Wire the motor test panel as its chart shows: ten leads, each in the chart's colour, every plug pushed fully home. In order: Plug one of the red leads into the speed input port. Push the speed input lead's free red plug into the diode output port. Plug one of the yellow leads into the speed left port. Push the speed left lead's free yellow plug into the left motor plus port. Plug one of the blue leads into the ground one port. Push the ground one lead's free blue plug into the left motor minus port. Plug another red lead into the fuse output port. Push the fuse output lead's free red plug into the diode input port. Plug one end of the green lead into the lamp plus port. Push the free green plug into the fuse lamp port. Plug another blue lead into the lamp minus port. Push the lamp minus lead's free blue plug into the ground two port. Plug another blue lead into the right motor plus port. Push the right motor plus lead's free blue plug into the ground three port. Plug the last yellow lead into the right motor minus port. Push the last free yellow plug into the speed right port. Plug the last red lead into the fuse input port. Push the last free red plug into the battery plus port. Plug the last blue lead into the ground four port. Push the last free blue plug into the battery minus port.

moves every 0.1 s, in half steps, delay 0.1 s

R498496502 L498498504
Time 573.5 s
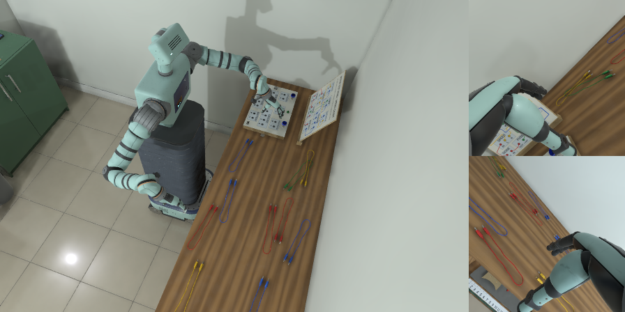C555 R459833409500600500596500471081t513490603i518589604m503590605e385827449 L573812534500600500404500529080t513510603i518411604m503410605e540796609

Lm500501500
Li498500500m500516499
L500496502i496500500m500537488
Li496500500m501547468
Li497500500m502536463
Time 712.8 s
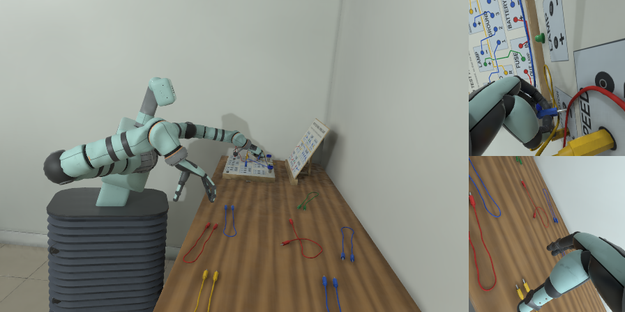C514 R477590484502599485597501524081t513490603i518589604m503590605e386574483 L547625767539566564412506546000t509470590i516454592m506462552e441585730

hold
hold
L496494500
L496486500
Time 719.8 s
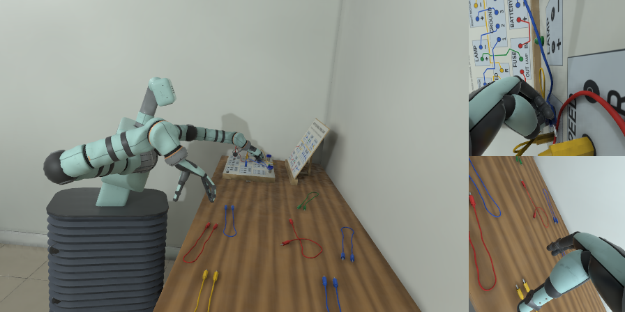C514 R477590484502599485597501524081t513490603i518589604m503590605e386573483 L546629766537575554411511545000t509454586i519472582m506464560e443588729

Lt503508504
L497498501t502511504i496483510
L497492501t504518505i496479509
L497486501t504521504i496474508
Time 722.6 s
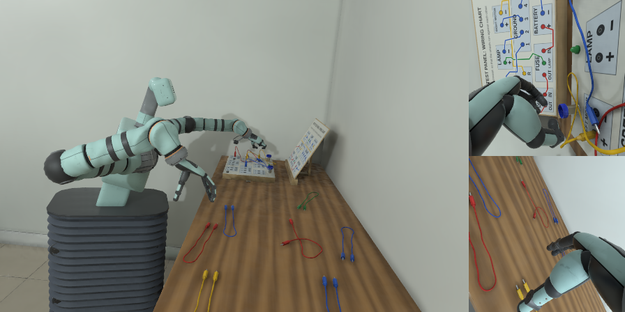C514 R477590485502599485597501524081t513490603i518589604m503590605e386574483 L546611763536576554411510545014t514480591i514442592m506464562e440577731

L491480496
L484466492501502503500
L479466488512512513500
L475472486523522524500
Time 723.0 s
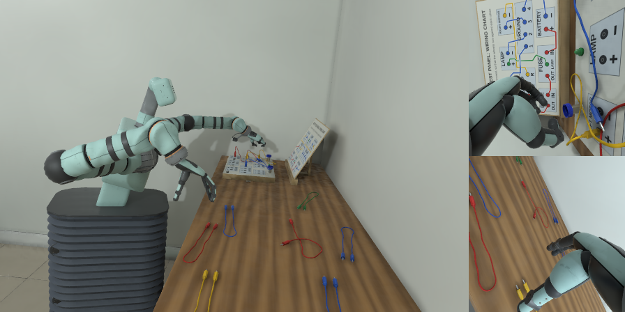C514 R477590485502599485597501524081t513490603i518589604m503590605e386574483 L544606762536575555412507547014t514480591i514442592m506464562e438575732

L472478483527528531500
L468480482526530533500
L467484481527530531500
L467486481528530532500
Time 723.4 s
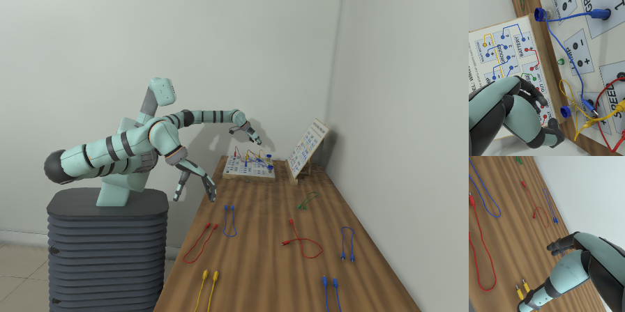C514 R477590485502599485597501524081t513490603i518589604m503590605e386574483 L538602759532571563426477563014t514480591i514442592m506464562e437568732

L464488482528532534500
L464490482526532533500
L462490481524532533500
L462492481523532535500
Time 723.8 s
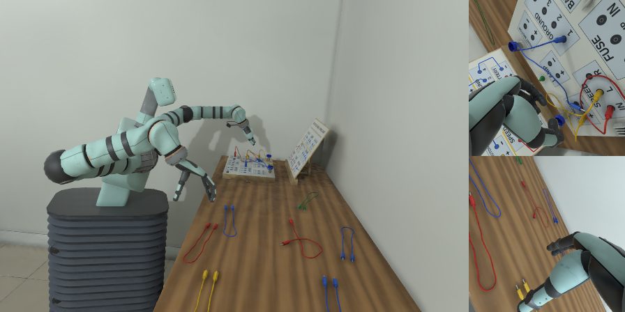C514 R477590485502599485597501524081t513490603i518589604m503590605e386574483 L530600755532564570452448571014t514480591i514442592m506464562e436563731

L462494481523532535500
L463494479523534535500
L462494481521534536500
L464496482517532534500
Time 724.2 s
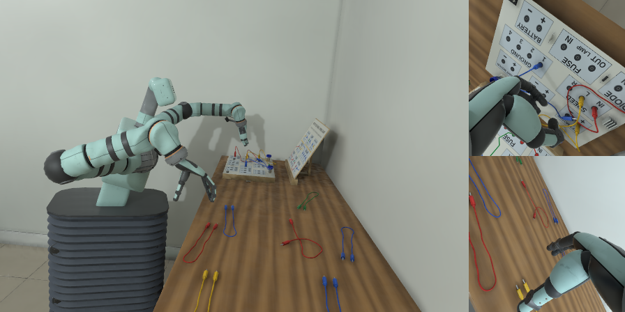C514 R477590485502599485597501524081t513490603i518589604m503590605e386574483 L522598750534560572487427567014t514480591i514442592m506464562e435558731

L471498487513526527500
L478498491510518519500
L487498495507508511500
L494498498502502505500
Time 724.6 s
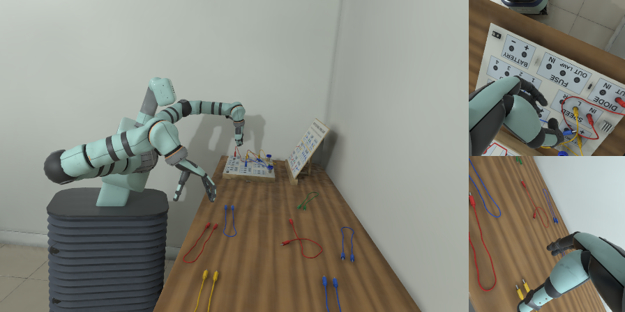C514 R477590485502599485597501524081t513490603i518589604m503590605e386574483 L517598748536559572512421560014t514480591i514442592m506464562e434555730

hold
hold
hold
hold
B503506494
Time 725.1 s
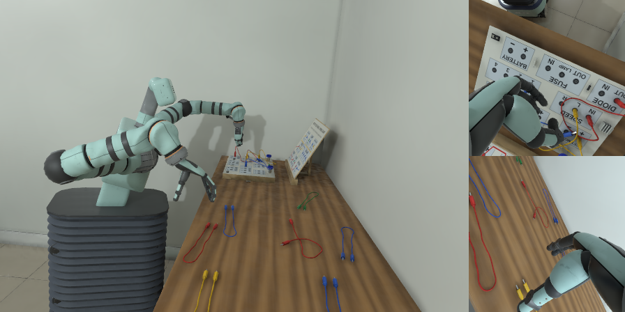C514 R477590485502599485597501524081t513490603i518589604m503590605e386574483 L517599748536560572513420559014t514480591i514442592m506464562e435554729

B509517482
B516529470
B521539461
B525546453
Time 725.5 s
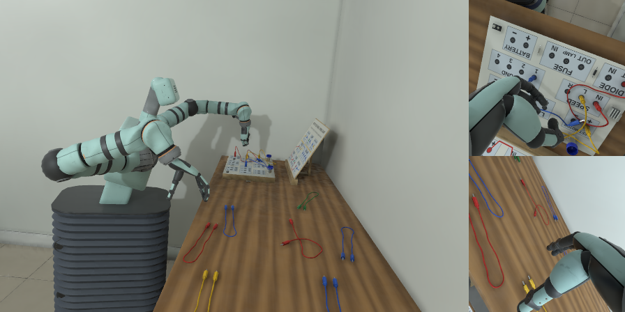C514 R471590488501599486599501517081t513490603i518589604m503590605e382573491 L529598748541559570517420558014t514480591i514442592m506464562e443555734

B528549449
B528549449
B526546452
B522539459
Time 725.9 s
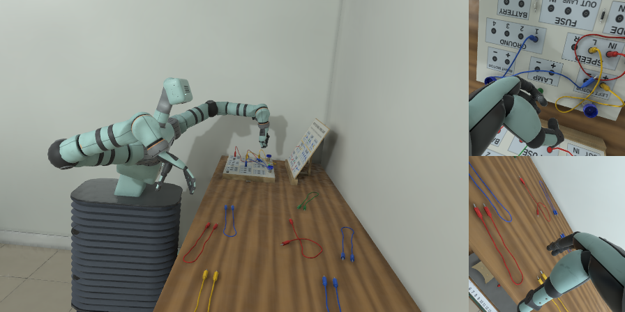C514 R460590501499599485600501501081t513490603i518589604m503590605e372573516 L557599748551560562526421555014t514480591i514442592m506464562e470554747

B517530469
B510519481
hold
hold
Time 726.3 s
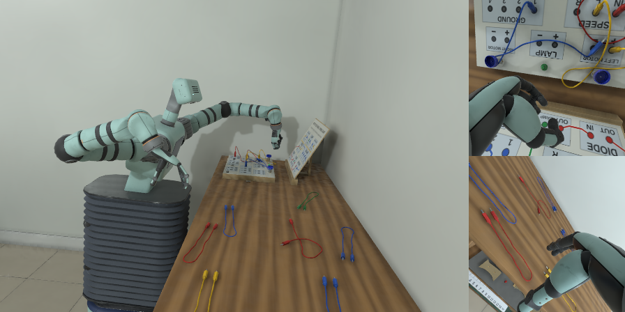C514 R455589508498599485600501493081t513490603i518589604m503590605e368574532 L572599747556560558531421553014t514480591i514442592m506464562e487554753

hold
hold
hold
hold
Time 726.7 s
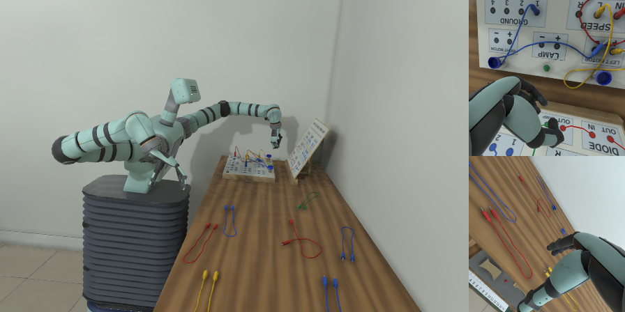C514 R454590507498599485600501493081t513490603i518589604m503590605e368574533 L571598746556559558530420552014t514480591i514442592m506464562e488554753

hold
hold
hold
hold
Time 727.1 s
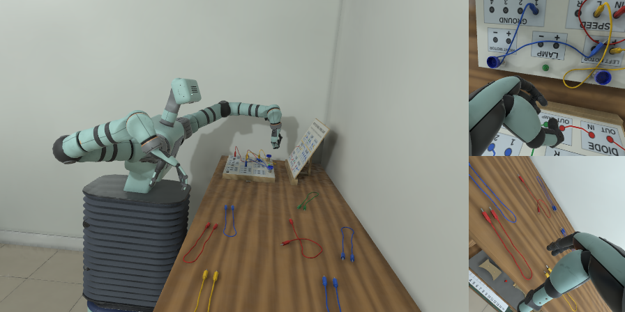C514 R455590507498599485600501493081t513490603i518589604m503590605e368574533 L571598746556560558530420552014t514480591i514442592m506464562e488554753

L489498500506508507500
L479498498512516513500
L469500497517524522500
L461500496522530527500
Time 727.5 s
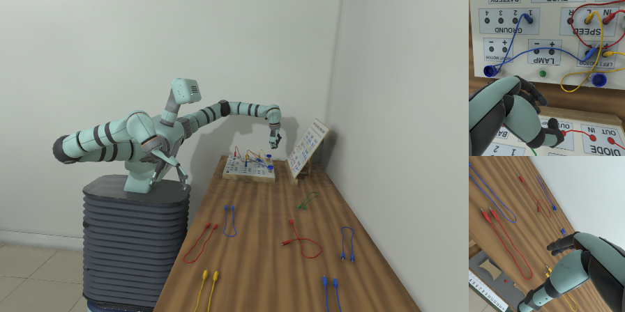C514 R455590507498599485600501493081t513490603i518589604m503590605e368574532 L568599746556560557540420544014t514480591i514442592m506464562e487553753

L458502497524532533500
L456504496523532535500
L457506494523532536500
L458508497522532538500
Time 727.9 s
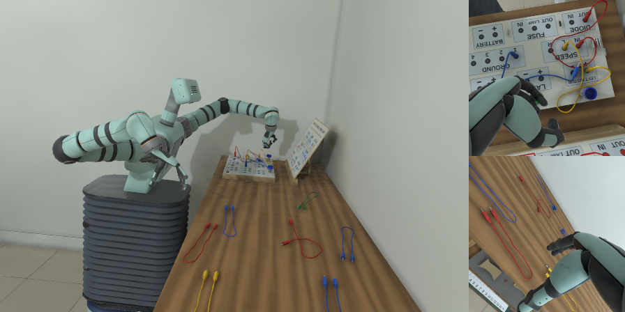C514 R455590507498599485600501493081t513490603i518589604m503590605e368574532 L559600744555564554567428517014t514480591i514442592m506464562e487550752

L458510497519530539500
L458512497519530541500
L460516498518528543500
L461520500515526544500
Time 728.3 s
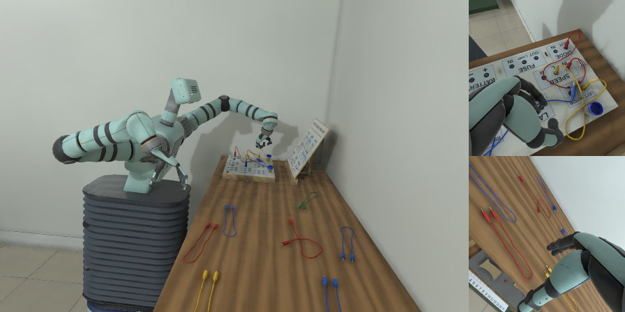C514 R455590507498599485600501493081t513490603i518589604m503590605e368574532 L550603743547572551587451488014t514480591i514442592m506464562e488546748

L463524501513524545500
L467530502513522545500
L475534503512518541500
L483536506508512535500
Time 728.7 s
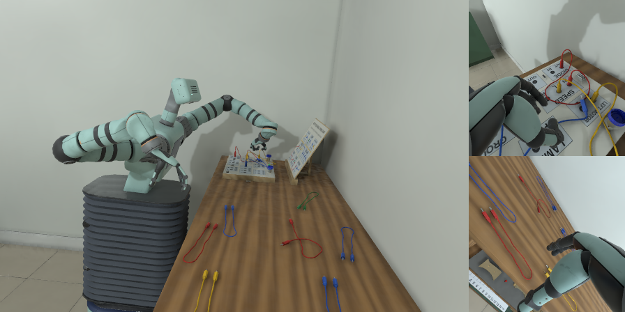C514 R455590507498599485600501493081t513490603i518589604m503590605e368574532 L543610744530580552594485468014t514480591i514442592m506464562e491545742

L489536507504506523500
L493532506501504509500
L496516505499502502500
hold
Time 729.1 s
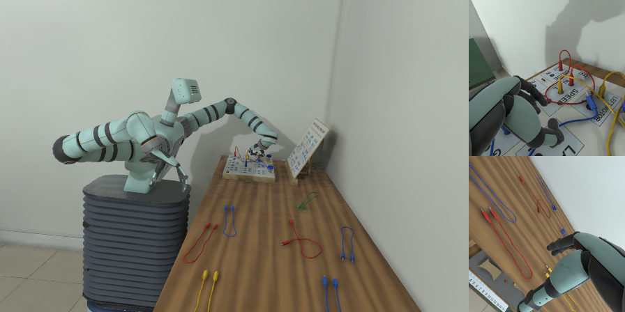C514 R455590507498599485600501493081t513490603i518589604m503590605e368574532 L541618745521582553593500463014t514480591i514442592m506464562e496548738

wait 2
L499498502
hold
L499498504
L500498504
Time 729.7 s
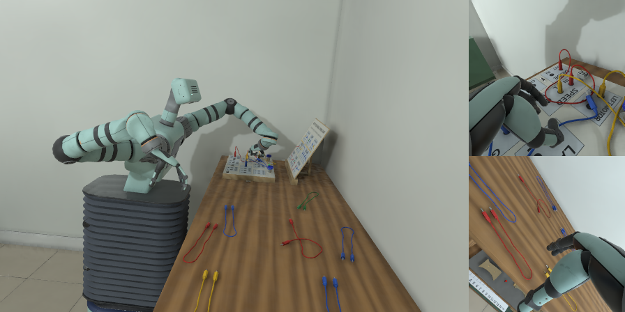C514 R455590507498599485600501493081t513490603i518589604m503590605e368574532 L541618745521582553593500463014t514480591i514442592m506464562e496549738

hold
hold
hold
L501508509t500498499i500502499
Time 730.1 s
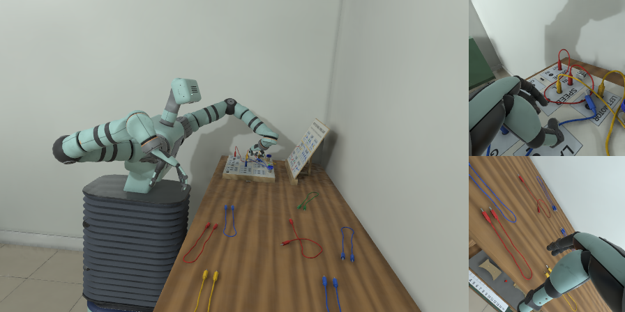C514 R455590507498599485600501493081t513490603i518589604m503590605e368574532 L541618745521582553593500463014t514480591i514442592m506464562e496549738

L504520517t501493498i501507498m500500499
L508530524t500498499i500502499m499500500
Re503500497 L512534530t501493498i501506498m500500499e511540511
L512534535t500502501i500498501m500500501
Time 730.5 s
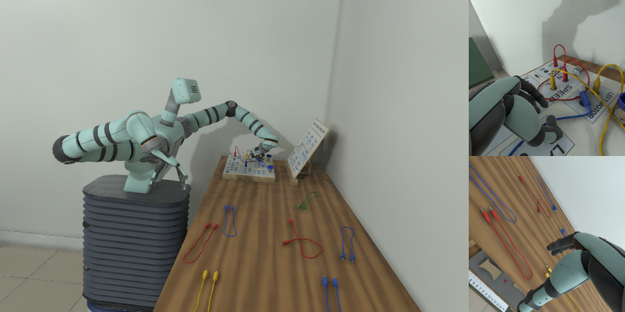C514 R455590507498599485600501493081t513490603i518589604m503590605e368574532 L543624749521582553593500463008t514476590i515446590m505464561e497552739

L512530535t500502501
L509524527
L504516517
L501506509
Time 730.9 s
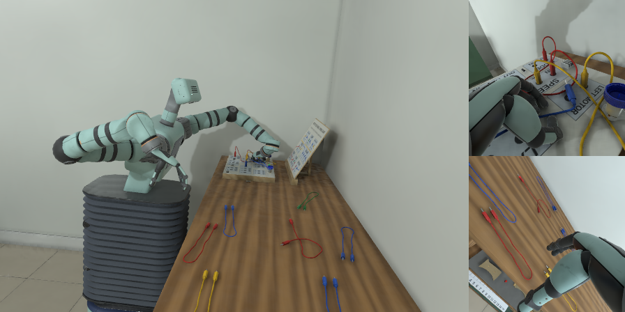C514 R455590507498599485600501493081t513490603i518589604m503590605e368574532 L546631756521582553593500464009t515476590i515445591m506464562e498559741

L499502504
Li499499501
hold
Lt500498501i500502501
Lt500496501i500504501
hold
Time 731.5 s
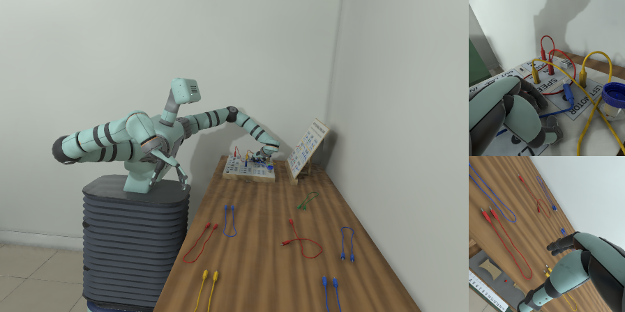C514 R455590507498599485600501493081t513490603i518589604m503590605e368574532 L546631756521582553593500463009t515476590i515445591m506464562e499560741

Lt499496500i500505500
Li500505500
Lt499498500
Lt499503500i500505500
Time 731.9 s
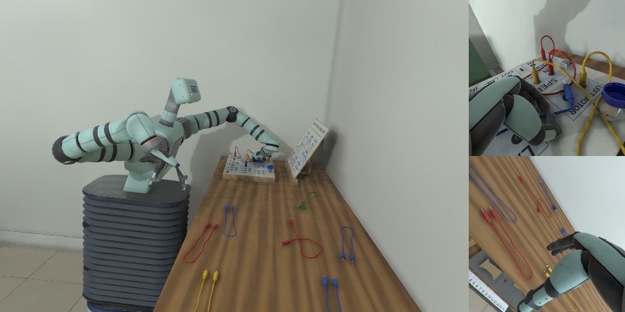C514 R455590507498599485600501493081t513490603i518589604m503590605e368574532 L546631756521582553593500463003t515472591i515450591m506464562e499560741

hold
Li500504500
Li500504500
L499502502i500504500
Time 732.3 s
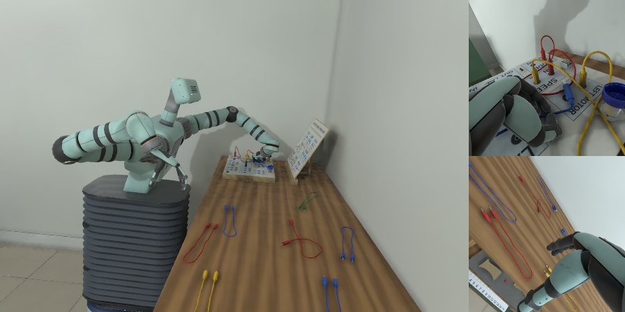C514 R455590507498599485600501493081t513490603i518589604m503590605e368574532 L546631756521582553593500463001t515473590i516455591m506464562e499560741

Li500504500
Li500504500
Lt500497499i501503498
Lt501487495i503510492m500500498
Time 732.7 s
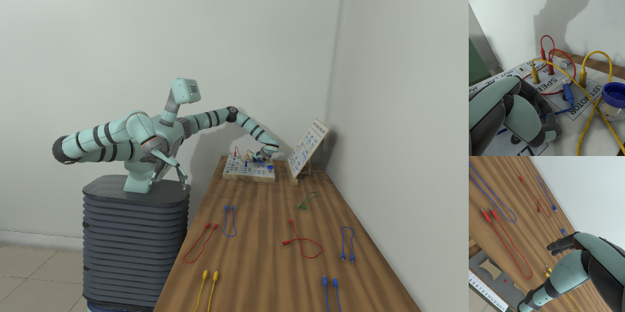C514 R455590507498599485600501493081t513490603i518589604m503590605e368574532 L546631756521582553593499463000t515473590i516459591m506464562e499560741

Lt502479489i504516485m500500497
Lt502478487i504517484
Lt503478487i505518484m500500497
Lt503478486i505518483m500500497
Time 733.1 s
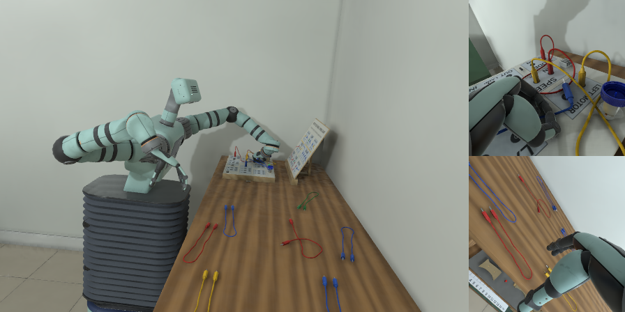C514 R455590507498599485600501493081t513490603i518589604m503590605e368574532 L546631756522582553593499463000t515471589i517461590m506463560e499560741

Lt503477485i505518482
Lm500500497
L496502500
L492500493m500500497
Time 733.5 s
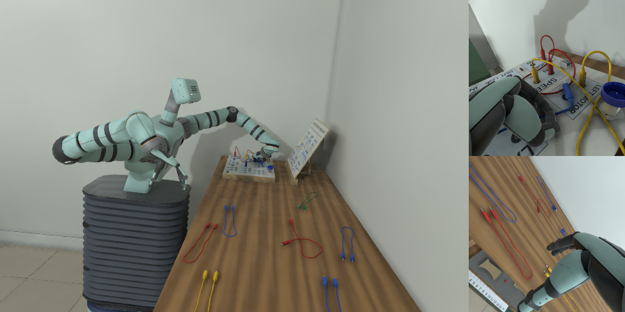C514 R455590507498599485600501493081t513490603i518589604m503590605e368574532 L546631756522582553593499463000t515470590i517461591m506463556e499560741

L489498483
L487496473
L484496464i505518482m500499499
L483494461t503477484
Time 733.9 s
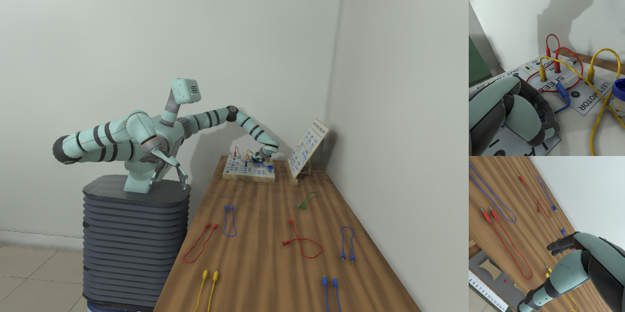C514 R455590507498599485600501493081t513490603i518589604m503590605e368574532 L544631751521582553593500463000t515469590i517462590m506463554e499559741

L482494463t502481488i504515486m500499499
L485496471t502484491i503512489m500499498
L491498479t501488494i502509492
Lm500500499
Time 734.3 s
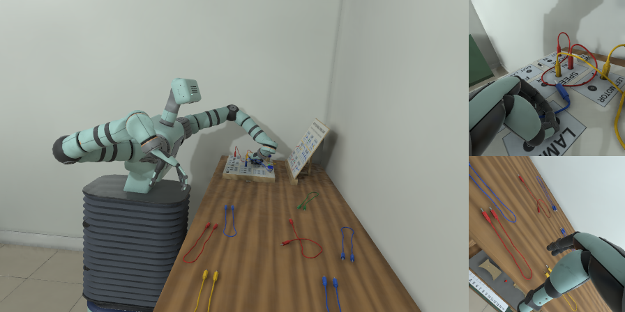C514 R455590507498599485600501493081t513490603i518589604m503590605e368574532 L541630744522582553593500463000t515469591i517461591m506462552e499557739

hold
L497498501m500500501
hold
hold
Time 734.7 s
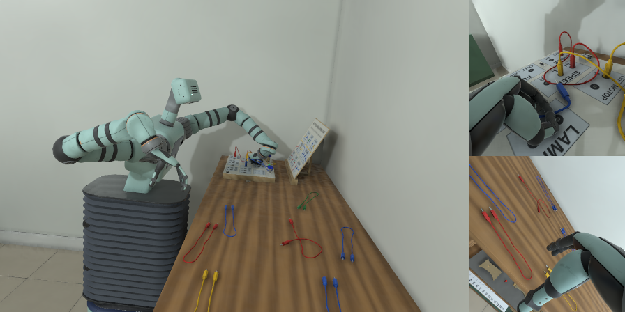C514 R455590507498599485600501493081t513490603i518589604m503590605e368574532 L541630743521582553593500463000t515469591i517461591m506462552e499557739

hold
hold
hold
hold
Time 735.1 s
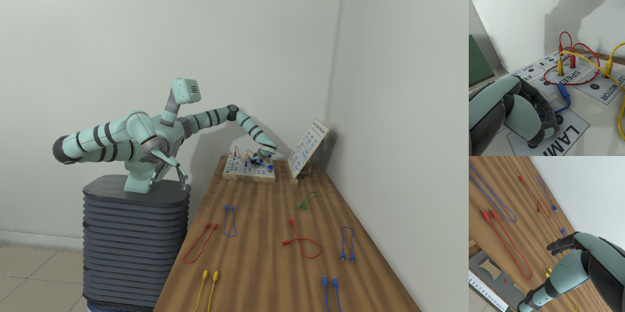C514 R455590507498599485600501493081t513490603i518589604m503590605e368574532 L541630743521582553593500463000t515469591i517461591m506462552e499557739

hold
hold
hold
hold
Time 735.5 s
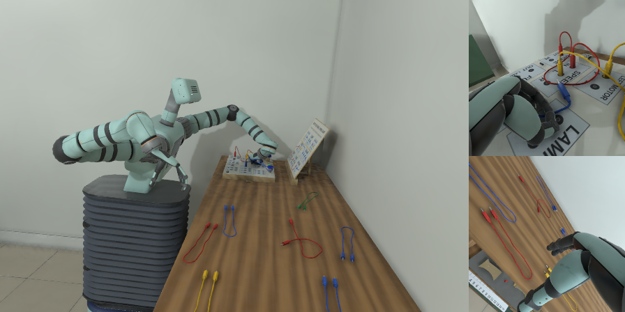C514 R455590507498599485600501493081t513490603i518589604m503590605e368574532 L541630743521582553593500463000t515469591i517461591m506462552e499557739

Lt501490494i502508493m500501501
Lt500497497i500499497m500501504
Lt499506500i498487500m499500505
Lt499511500i498482501m499501508
Li498484502
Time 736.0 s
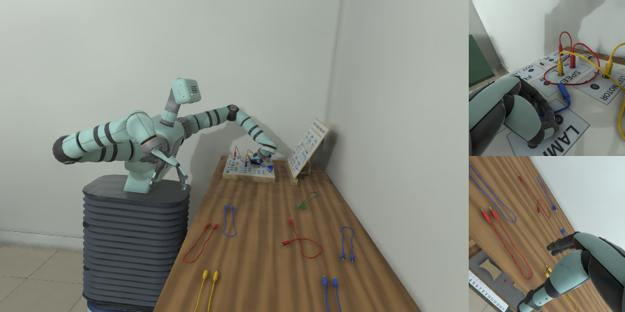C514 R455590507498599485600501493081t513490603i518589604m503590605e368574532 L541630743521582553593500463000t515469590i516457590m506463556e499557739

hold
Li499498500m500500502
hold
hold
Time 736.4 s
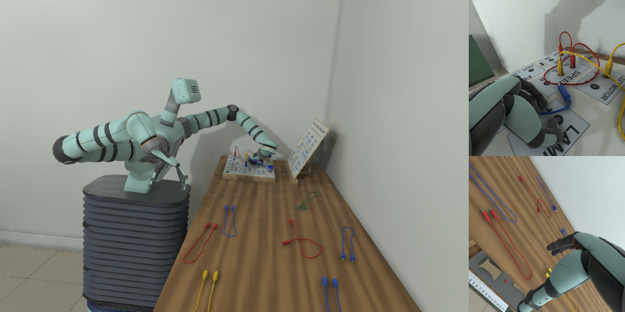C514 R455590507498599485600501493081t513490603i518589604m503590605e368574532 L541630743521582553593500463013t514479590i514442592m505464562e499557739

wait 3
L497492501
L497484501
L499474502
L499464502
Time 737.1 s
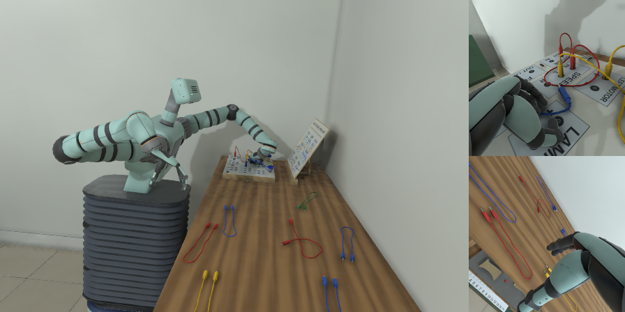C514 R455590507498599485600501493081t513490603i518589604m503590605e368574532 L541629743521582553593500463013t514479590i514442592m505464562e499556739

L500462500
L499472502
L499482502
hold
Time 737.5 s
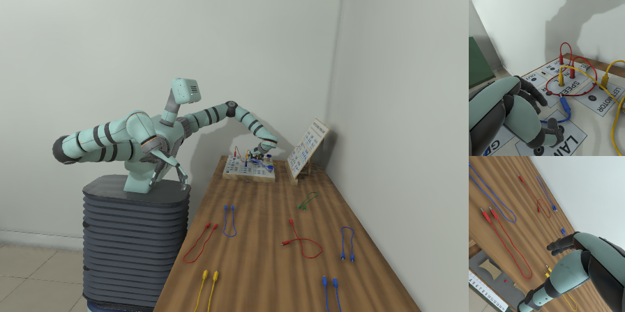C514 R455590507498599485600501493081t513490603i518589604m503590605e368574532 L541622743521582553593500463013t514479590i514442592m505464562e497552738

L497496501
hold
hold
hold
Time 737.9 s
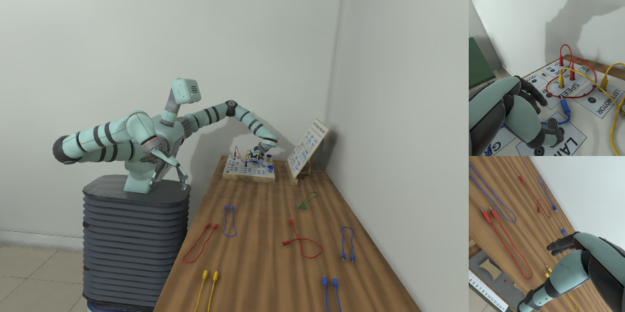C514 R455590507498599485600501493081t513490603i518589604m503590605e368574532 L541621743521582553593500463013t514479590i514442592m505464562e497551738

hold
hold
hold
hold
